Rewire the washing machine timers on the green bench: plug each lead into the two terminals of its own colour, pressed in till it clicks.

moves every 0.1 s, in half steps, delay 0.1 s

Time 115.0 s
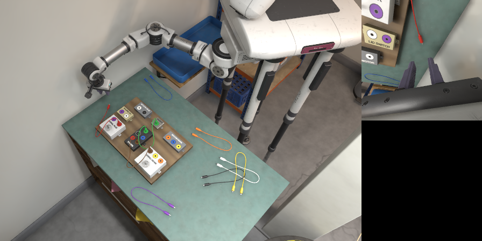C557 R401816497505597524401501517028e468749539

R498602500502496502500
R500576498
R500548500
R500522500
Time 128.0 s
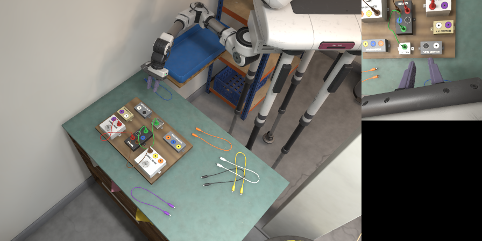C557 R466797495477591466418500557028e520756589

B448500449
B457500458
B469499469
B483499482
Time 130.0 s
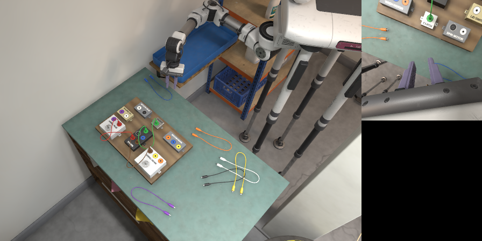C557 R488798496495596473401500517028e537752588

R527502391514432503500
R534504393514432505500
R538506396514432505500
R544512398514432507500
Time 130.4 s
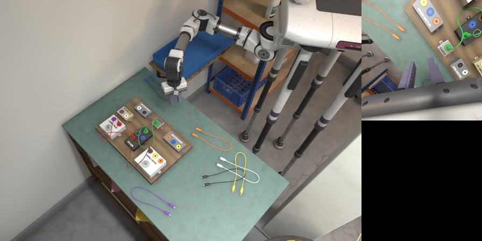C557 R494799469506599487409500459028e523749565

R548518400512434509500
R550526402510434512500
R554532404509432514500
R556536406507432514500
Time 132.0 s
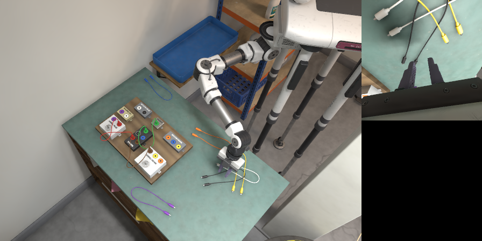C557 R550826392480595477575500434028e526756487

R544542458490456504500
R525538475492472502500
R511530488496484500500
R504516496
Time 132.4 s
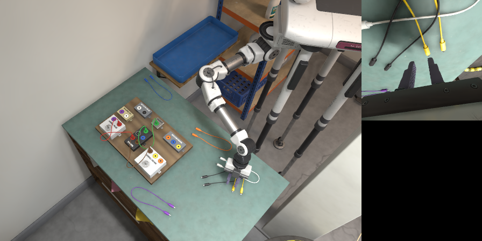C557 R560836382485592464593500463028e529761481

hold
R500500502498500500500
hold
hold
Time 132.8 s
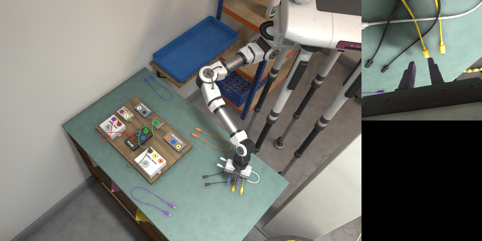C557 R561837381487592463594500465028e529762482

hold
hold
R500502500496500502500
R502504498490498504500
R504506498484498505500
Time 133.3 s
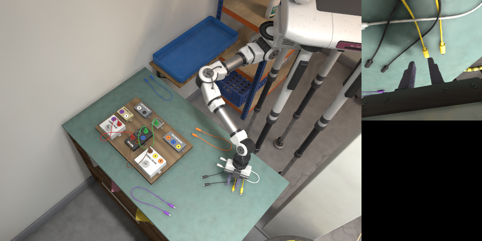C557 R561837381486591461594500465028e529762482

R506506500482498507500
R506506500482496507500
R506508498482496507500
R506508498482498505500
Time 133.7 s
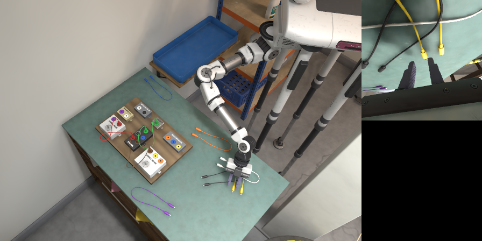C557 R562839381482584449595500468028e527764485

R504506498482498505500
R504506500482496505500
R506506500482496505500
R506506498482498507500
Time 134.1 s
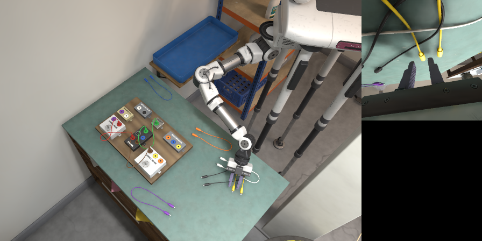C557 R563840381481577439595500470028e526769488

R504508498488498504500
R502510500494498502500
R500510500498500500500
R502512500
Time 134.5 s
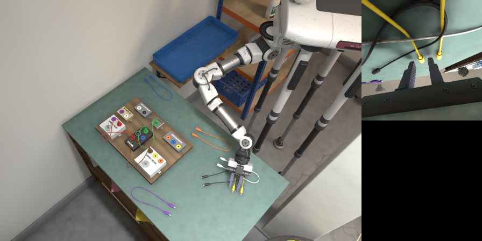C557 R564842380480571432596500471028e526773490

R500512500
R500510500
R500510500
R500500500
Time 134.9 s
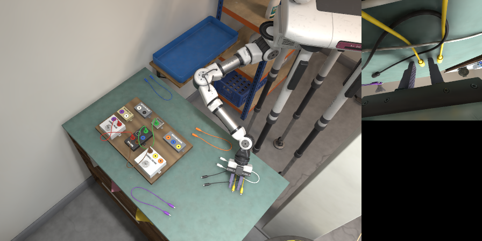C557 R564844380479570432596500471028e526775490

hold
hold
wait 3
R498500498
R498502498500500500472
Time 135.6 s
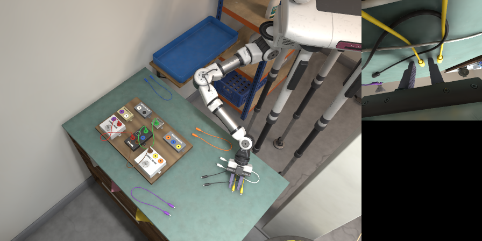C557 R564844381480571432596500471028e526775490

hold
hold
hold
hold
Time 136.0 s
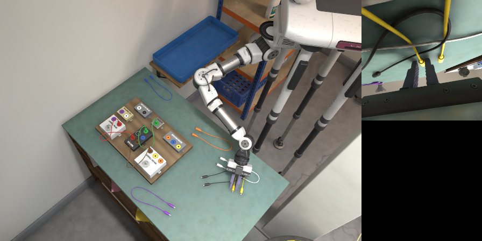C557 R564844380479571432596500471015e526775490

hold
R500500500
R502488500
R500472500502502500500
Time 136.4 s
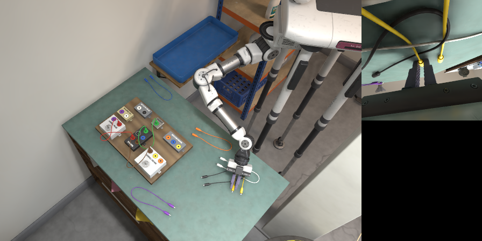C557 R564844380479571432596500471010e526775490

R500448504508510498500
R502426508516518493500
R503402514524528489500
R501388520531538485500
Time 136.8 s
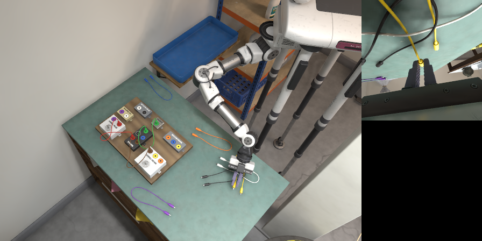C557 R564833381477575438593499464010e526767488

R503380524537546480500e524426461
R505378526539550474500e528438461
R507376528537552470500e529442467
R507376528533552467500e527446473
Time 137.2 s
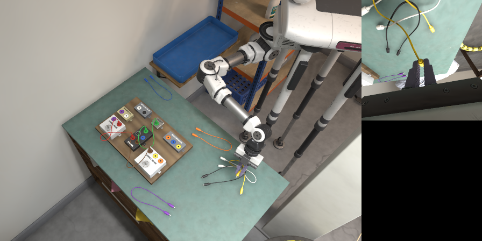C557 R565811385473589463580499440010e530751481

R507376530530552463500e523454481
R505376530526552461500e522444489
R505378528522550459500e518438499
R507376528518550457500
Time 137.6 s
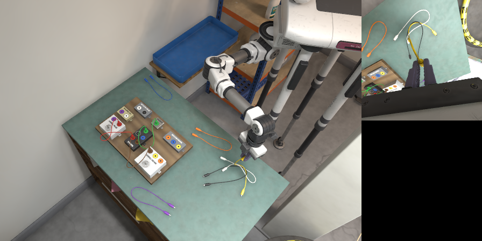C557 R566784391490599493551499414010e535739476

R509378528512552455500
R509382528508550456500
R507392524506544460500
R505408520503538466500
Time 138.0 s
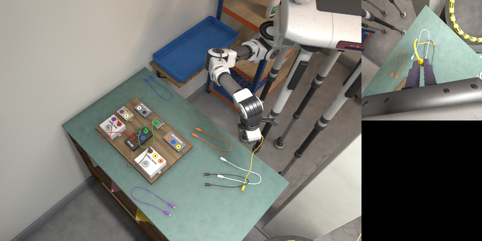C557 R568754398526597502510499400010e536731479

R505434514499528474500
R502460510499518484500
R502482504500508492500
hold
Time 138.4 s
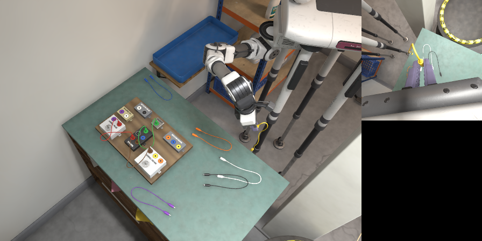C557 R569739401543590495489500401010e534728484

hold
R500500500500500500500
hold
hold
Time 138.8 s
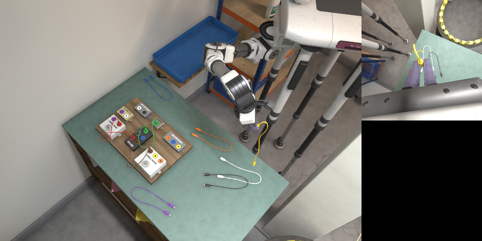C557 R569738401545589494487500401010e534728484

hold
hold
hold
hold
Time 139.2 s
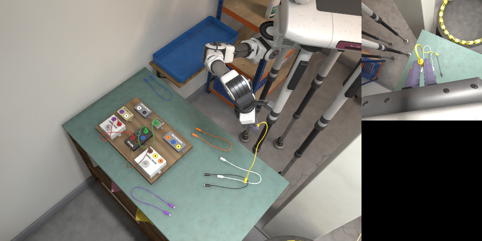C557 R569738401545589494486500401010e534728484

hold
hold
hold
hold
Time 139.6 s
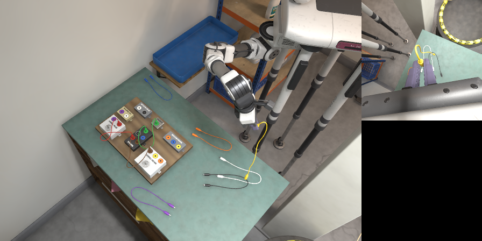C557 R569738401545589494487500401010e534728484

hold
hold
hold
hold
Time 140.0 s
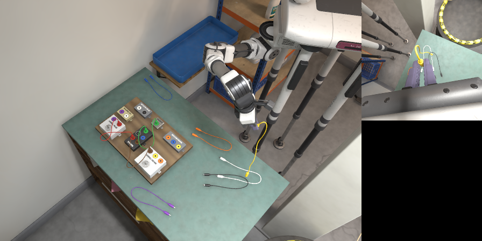C557 R569738401545589494487500401010e534728484

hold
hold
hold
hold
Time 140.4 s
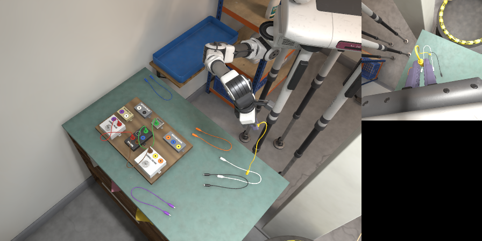C557 R569738401545589494487500401010e534728484

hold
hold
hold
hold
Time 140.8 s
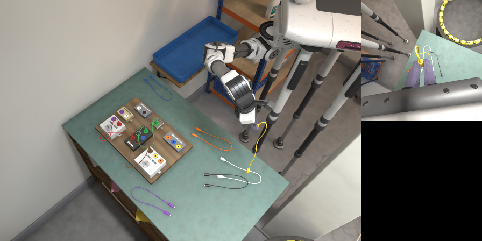C557 R569738401545589494487500401010e534728484

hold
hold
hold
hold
